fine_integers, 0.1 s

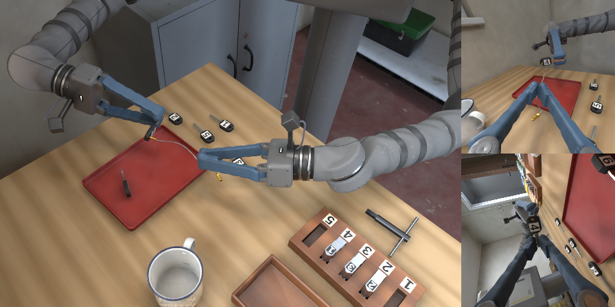R 584 -283 1027, -7 97 -24, -3 -25 -97, 6. L 633 -164 1004, 18 -97 -14, -93 -13 -34, 0. Camera 1046 7 1586, -59 -18 -78, -32 95 3
58369,-28342,102708,-18183,-151,850,587,63298,-16361,100450,12799,-15141,14971,0

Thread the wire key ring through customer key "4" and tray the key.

58369,-28342,102710,-18182,-152,848,1,63291,-16371,100446,12798,-15142,14972,12
